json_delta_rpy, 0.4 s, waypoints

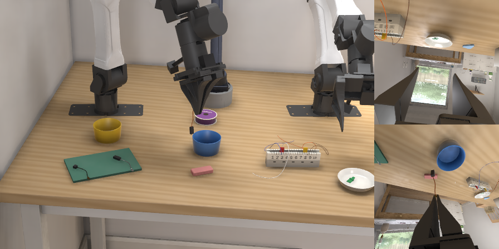R 315 -71 131, 45 24 -86, -54 84 -4, 4. L 356 299 108, 86 -14 -48, 19 98 5, 75. Camera 1589 -167 775, -88 5 -47, 4 100 3

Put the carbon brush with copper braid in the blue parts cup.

{"right": {"position": {"x": -9.8, "y": 23.6, "z": -6.2}, "rotation": {"roll": -0.2, "pitch": -0.3, "yaw": 2.0}, "grip": 0.00}}
